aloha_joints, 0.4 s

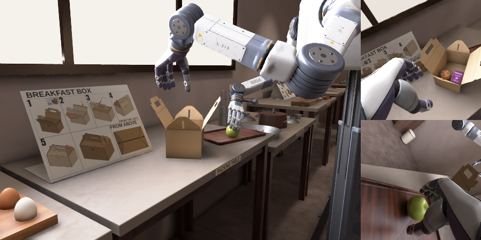R joints -2 56 -32 109 98 -47 -98, 359 -189 849, 28 26 -92, -17 96 22, 82, tips 15 -2 124, 21 95 126, 4 95 125, -13 96 122, -28 96 107. L joints 39 45 -19 90 86 -82 -15, 566 261 1081, -16 -31 -94, -75 65 -8, 59, tips 15 -10 125, 21 -84 126, 4 -84 125, -12 -85 122, -27 -87 109. Torso joints 808. Base. Camera 457 1116 1138, 12 -97 -19, -99 -12 0
[0.678, 0.784, -0.332, 1.572, 1.496, -1.428, -0.268, 0.62, 0.015, -0.010, 0.125, 0.021, -0.084, 0.126, 0.004, -0.084, 0.125, -0.012, -0.085, 0.122, -0.027, -0.087, 0.109, -0.043, 0.978, -0.555, 1.904, 1.708, -0.815, -1.706, 0.85, 0.015, -0.002, 0.124, 0.021, 0.095, 0.126, 0.004, 0.095, 0.125, -0.013, 0.096, 0.122, -0.028, 0.096, 0.107, 0.808, 0.000, 0.000, 0.000]

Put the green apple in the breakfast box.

[0.678, 0.784, -0.332, 1.571, 1.496, -1.428, -0.269, 0.62, 0.015, -0.010, 0.125, 0.021, -0.084, 0.126, 0.004, -0.084, 0.125, -0.012, -0.085, 0.122, -0.027, -0.087, 0.109, -0.030, 0.948, -0.569, 1.870, 1.694, -0.818, -1.720, 0.86, 0.015, -0.002, 0.124, 0.021, 0.095, 0.125, 0.004, 0.096, 0.125, -0.013, 0.096, 0.122, -0.028, 0.096, 0.107, 0.808, 0.000, 0.000, 0.000]
